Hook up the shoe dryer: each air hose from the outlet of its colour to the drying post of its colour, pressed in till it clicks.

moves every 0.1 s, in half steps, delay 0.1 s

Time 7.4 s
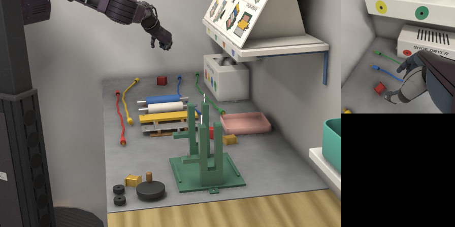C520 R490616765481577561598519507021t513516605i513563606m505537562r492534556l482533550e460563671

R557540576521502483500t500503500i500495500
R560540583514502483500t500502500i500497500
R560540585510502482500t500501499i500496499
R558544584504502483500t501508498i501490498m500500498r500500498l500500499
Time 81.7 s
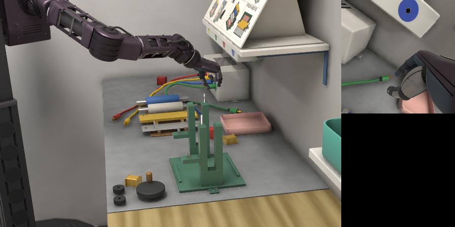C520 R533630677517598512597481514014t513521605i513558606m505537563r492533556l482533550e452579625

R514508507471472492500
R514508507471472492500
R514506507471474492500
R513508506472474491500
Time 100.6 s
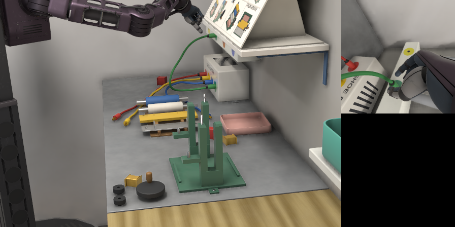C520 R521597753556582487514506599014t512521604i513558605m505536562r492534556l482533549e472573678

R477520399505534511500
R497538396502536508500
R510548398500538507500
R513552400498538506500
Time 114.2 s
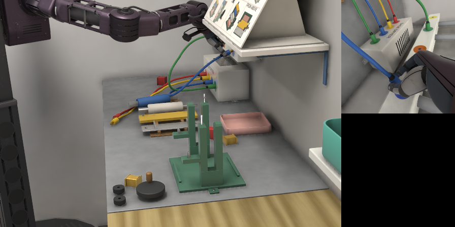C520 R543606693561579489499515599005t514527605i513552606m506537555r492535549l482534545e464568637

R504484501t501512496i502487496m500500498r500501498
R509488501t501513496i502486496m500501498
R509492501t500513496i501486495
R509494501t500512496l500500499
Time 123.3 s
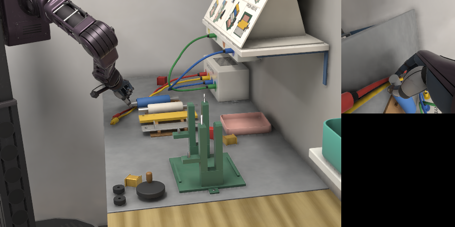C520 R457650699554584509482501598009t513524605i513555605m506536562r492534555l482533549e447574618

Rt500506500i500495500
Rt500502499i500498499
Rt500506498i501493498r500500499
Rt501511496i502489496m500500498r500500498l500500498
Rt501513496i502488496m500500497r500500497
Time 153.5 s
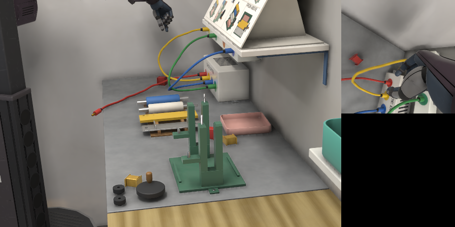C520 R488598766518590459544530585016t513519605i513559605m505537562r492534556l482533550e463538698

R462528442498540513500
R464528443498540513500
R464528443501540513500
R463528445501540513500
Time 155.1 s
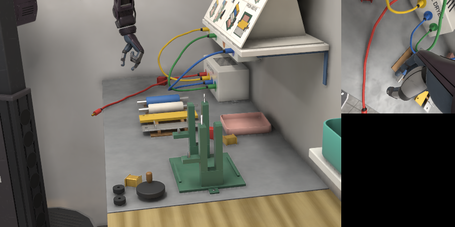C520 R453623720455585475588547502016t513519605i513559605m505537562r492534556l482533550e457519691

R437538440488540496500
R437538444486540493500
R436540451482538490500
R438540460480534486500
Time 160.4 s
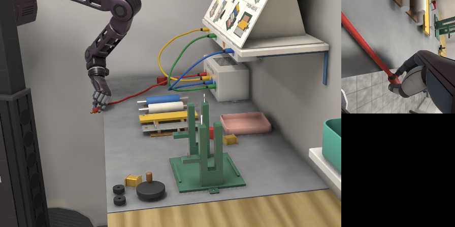C520 R427652701458588477572516432005t514527604i514552606m506537554r492534548l482533544e461558697

R530434516502478526500
R532442517502474528500
R536444518505470528500m500501499r499501499l500501499
R539446517509468526500
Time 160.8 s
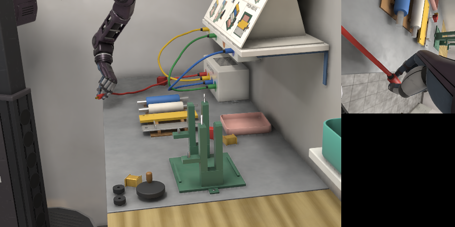C520 R433640703448580470577529444005t514527604i514552606m506537553r492534548l482534543e462543694

R540446516511466522500
R543446515511466520500
R543448515513464516500
R545450516514464515500
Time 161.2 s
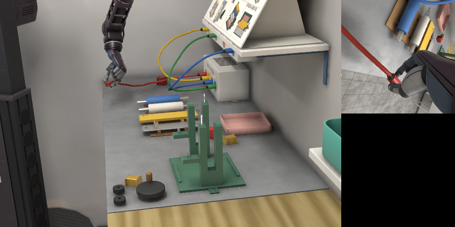C520 R441629706444575464582544464005t514527604i514552606m506538552r491535547l482535543e460530691

R546454517515462513500
R547458516514462512500
R549460514513462509500e480456484
R549462514514462507500
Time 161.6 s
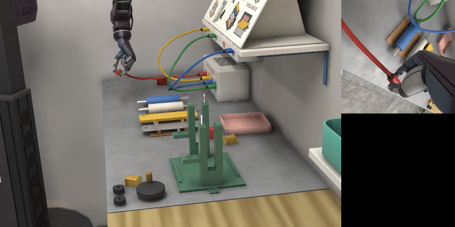C520 R451620709448574457584554490005t514527604i514552606m506538552r491535547l482535543e456519689

R547464516514462505500
R549466514514460505500
R547466516513460502500
R547468513513460502500
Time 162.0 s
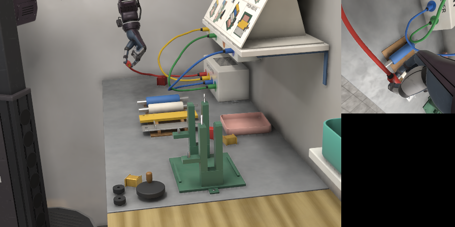C520 R462613711459577451580556521005t514527604i514552606m506538552r491535547l482535543e452512686

R547472513513460499500
R547474513513460499500
R549474514511460498500
R547476513511460498500
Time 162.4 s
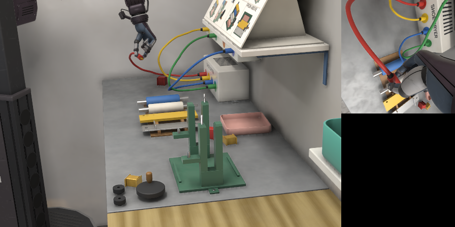C520 R472608713473581448571553546005t515527604i514552606m506538552r491535547l482535543e450508685

R549478514511460495500
R547480513512460494500
R547482513510460492500
R548484511508460491500
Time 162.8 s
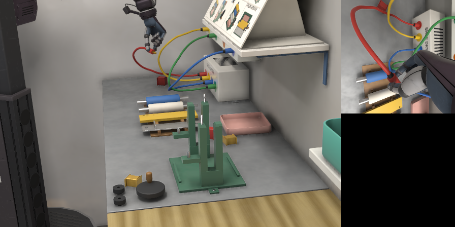C520 R481604715487585449560548565005t515527604i514552606m506538552r491535547l482535543e448506684

R548486511510460490500
R550488512510460490500
R549490514508460488500
R549492514507462486500i501482493r500501500
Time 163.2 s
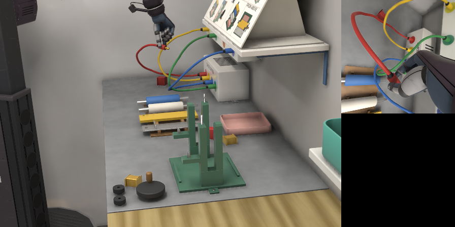C520 R492602717506588453543540581005t515527604i514552606m506538552r491535547l482535543e448508683

R549494514509462484500
R550496512509462484500
R549498514507462483500
R549500514506464480500
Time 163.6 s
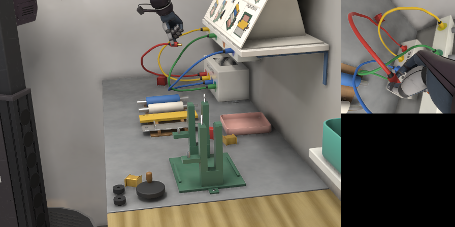C520 R503601720526589462524532592005t515527604i513552605m506538552r491536547l482535543e449513680

R547502513507466476500
R549504514507468473500
R556506514507468473500
R564508517504468473500
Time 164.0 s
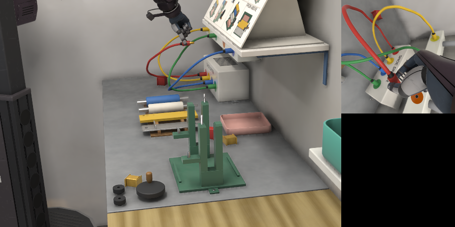C520 R513602723547584475507525597005t515527604i513552605m506538552r491536547l482535543e450521678

R574510517502474480500t500516495i503482493
R576510516500480486500
R565508516501488491500
R547506513
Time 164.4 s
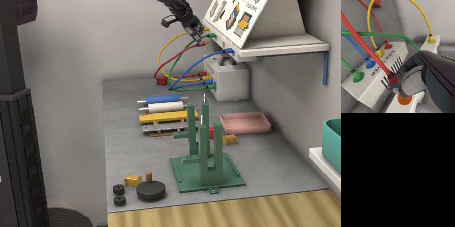C520 R528603725560578485494523597005t515527604i513552605m506538552r491536547l482535543e454534680

R524502507
R508500503498500499500
hold
R496498502
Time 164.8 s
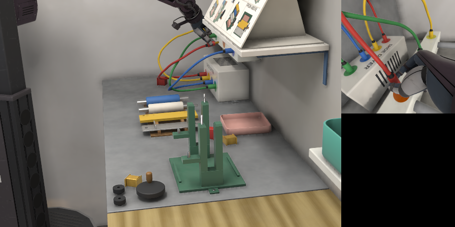C520 R533604726561578486493523597005t514527604i513552605m506538552r491536547l482535543e456536682

hold
R502500501499496502500
R511502502498490503500
R517504504499486504500
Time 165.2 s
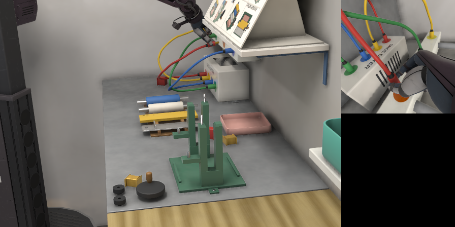C520 R534605726561578487490524597005t514527604i513552605m506538552r491536547l482535543e457537683

R517506504501486503500
R514502505501490503500t499516494
R509498504
R507496505
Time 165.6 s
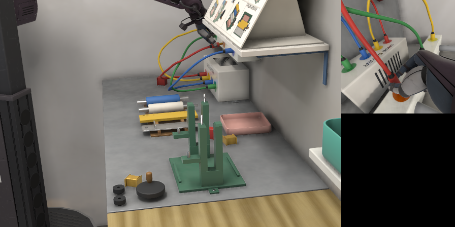C520 R537605727560579491483523596005t513527604i513552606m506538552r491536547l482535543e459540687

R508498503
R508498503
hold
R505498503499500497500
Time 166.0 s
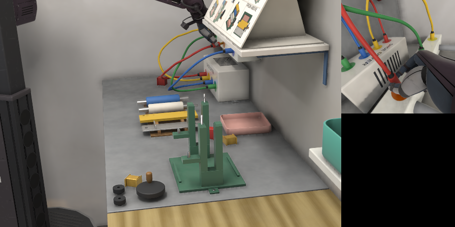C520 R538605727560579491483523596005t514527604i513552605m506538552r491536547l482535543e460541689

hold
R504500501
hold
hold
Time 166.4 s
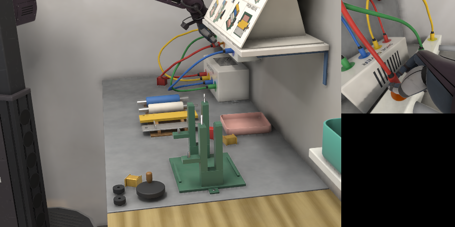C520 R538605727561579492483524596005t515527604i513552605m506538552r491536547l482535543e460541689

hold
R499498502
R496498499
R492498497
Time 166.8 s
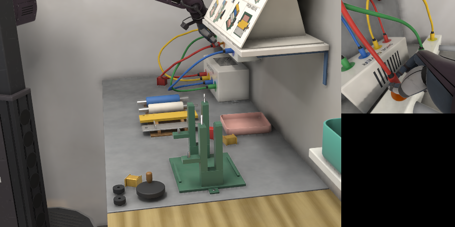C520 R538605727561579491483524596005t514527604i513552605m506538552r491536547l482535543e459540688

R492496497
R496496499
R502496501
R506496502
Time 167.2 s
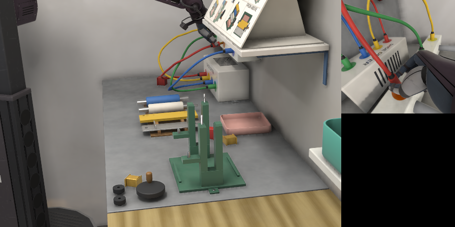C520 R538605727561579491483524596005t513527604i513552605m506538552r491536547l482535543e459540687

R508496503
R505498503
hold
R499498504500500500500
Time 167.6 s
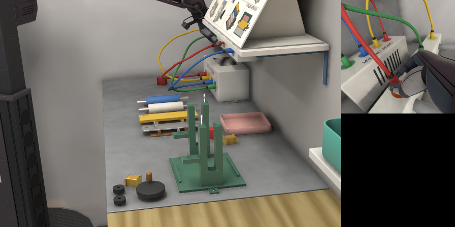C520 R539605727561579491483524596005t513527604i513552605m506538552r491536547l482535543e459541688

hold
hold
R499498502
R501496503t500524490i505474487m500500501
R504494505t502530486i507468482
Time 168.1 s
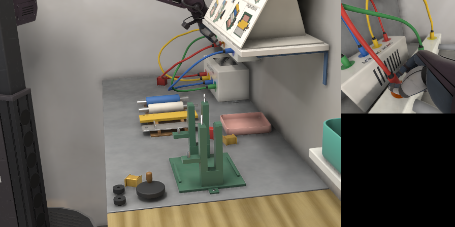C520 R539605727561579491483523596005t514527604i513552605m506538552r491536547l482535543e460541689

R510492507497498501500t502531485
R514490507493492500500
R520490506488488499500
R522492503486486500500
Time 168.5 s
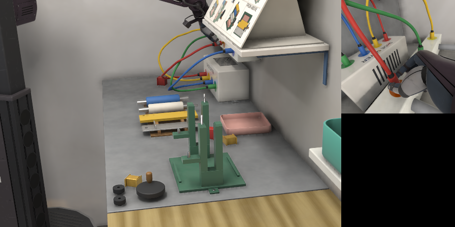C520 R541603727561579491478527594004t515528604i513551605m506538553r491536547l482535543e461542692

R523494502484486501500
R527496499484488499500t497530485i506468481
R530496499487490498500t499530484i506468482
R530498499489492498500
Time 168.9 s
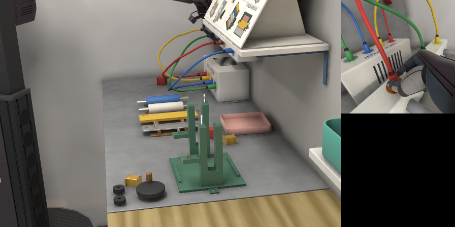C520 R543603728560579489469536588002t520531603i514554606m506538553r491536547l482535543e464544701

R523498499491494499500
hold
Rt496524487
hold
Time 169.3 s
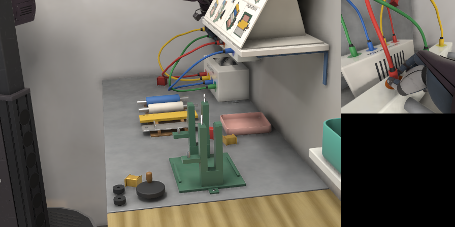C520 R544602727560579488465539585000t523534602i514556606m506538553r491536547l482535543e465545706

R517500500
R516500499502504494500
R508502498509512494500
R498502496519522494500
R491504496525528495500
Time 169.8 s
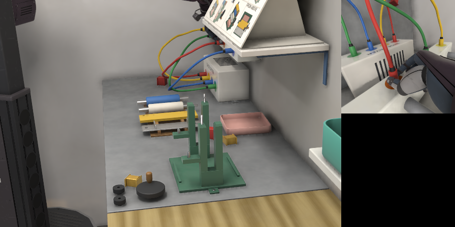C520 R544603727560579489469537588001t522534602i514556606m506538553r491536547l482535543e464543700

R483504496527528497500
R487502498518518498500
Rt502527485i506465482
R493498500t505528485
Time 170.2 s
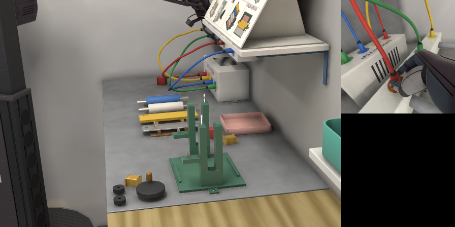C520 R542603727560579492482524596002t515532603i513555606m506538553r491536547l482535543e461541691

hold
hold
R494496501t506529484i506466483
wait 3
Rt504519492i503478492
R491498499t501503499i501496499
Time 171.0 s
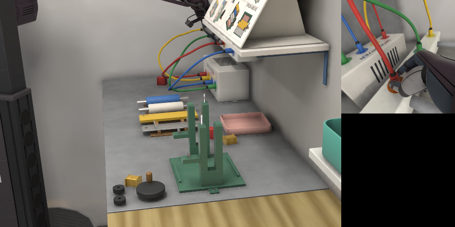C520 R542603727560579492483524596003t515531603i512555606m506538553r491536547l482535543e461541691

Rt500498500i501502500
Rt501497500i501504500
Rt500491500i500506499m500500501r500499501l500500501
Rt499478501i500518499m500499504r500499504l501498502
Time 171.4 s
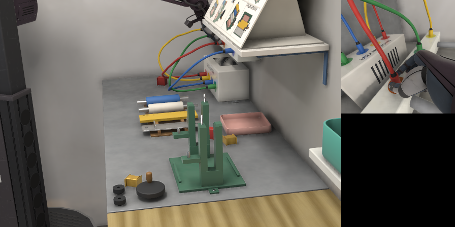C520 R541603727560579491483523596010t515527603i513559606m506538553r491536547l482535543e460541691

Ri500514500m500498506r500499503l500499503
Ri500508500m500499506r500499506
Rt499495500m500500505r500499504l500499505
Rr500499504
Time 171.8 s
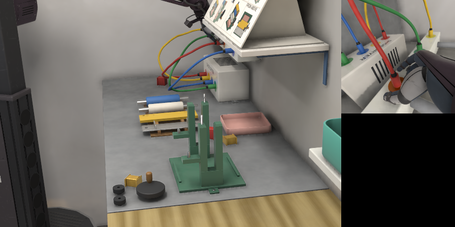C520 R541603727560579491483523596035t513507605i513573606m506536560r492534553l482533547e460541691

Rr500500502
R495498504
hold
R494496505m500500501
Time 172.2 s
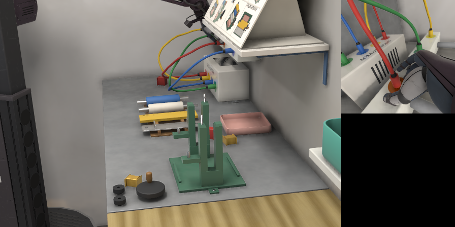C520 R541603727560579492483523596035t513507605i513573606m506537562r492534555l482532550e460541690

R489492505
R479486502506498502500
R464478499511496505500
R447468495518496510500
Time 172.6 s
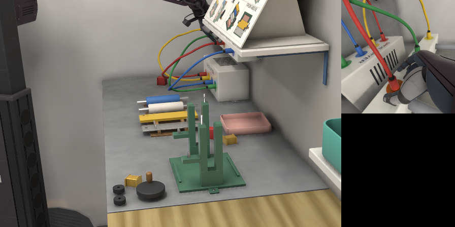C520 R538601727559580495481520596035t513507605i513573606m506537563r492534555l482532550e459539687

R429462494519496515500
R409460491519494518500
R397462487515492517500
R390462487513488516500
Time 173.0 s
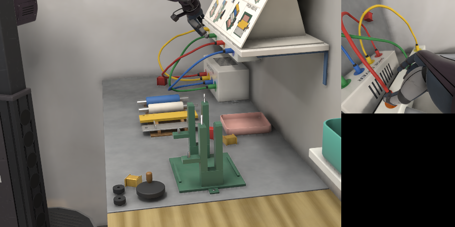C520 R522594726551586507477506597035t513507605i513573606m506537563r492534555l482532550e450535673

R390466487510488514500
R390466487506486512500
R394468488504488508500
R406472488503488507500
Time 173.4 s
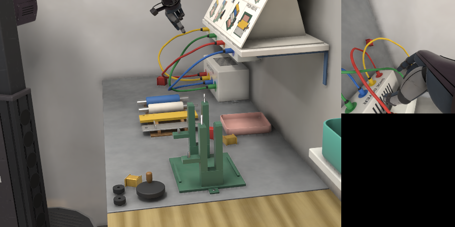C520 R498587723544589516468499595035t513507605i513573606m506537563r492534555l482532550e437530662

R421478491502490504500e453478470
R441484493501492503500e466486479
R461488497e474492485
R480494501501498503500e488500492
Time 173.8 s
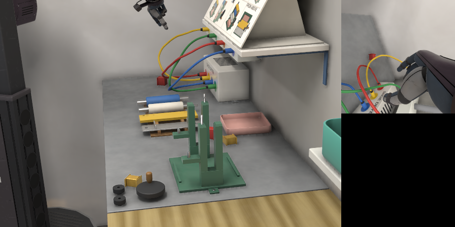C520 R488584722542589518464498593035t513507605i513573606m506537563r492534555l482532550e429526656

R493498503
hold
hold
hold
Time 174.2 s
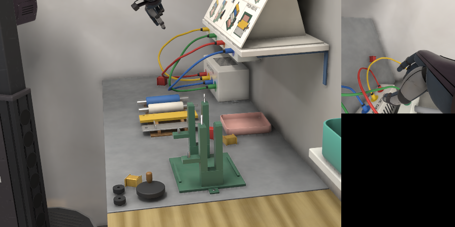C520 R488584722541589518464498593035t513507605i513573606m506537563r492534555l482532550e429526656

hold
hold
hold
hold
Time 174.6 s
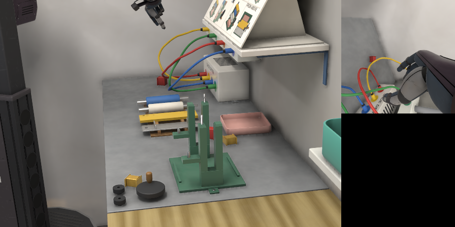C520 R488584722541589518464498593035t513507605i513573606m506537563r492534555l482532550e429526656

hold
hold
hold
hold
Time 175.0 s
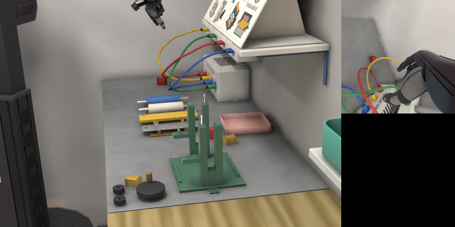C520 R488584722541589518464498593035t513507605i513573606m506537563r492534555l482532550e429526656

done
